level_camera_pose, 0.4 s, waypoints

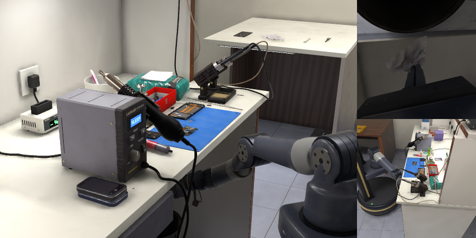R -80 904 1644, -94 29 17, -13 14 -98, 2. Camera 1314, 0 35 94, 100 0 0
R480726661406529517487514402002

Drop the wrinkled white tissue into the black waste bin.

R478719660403520513489509401005
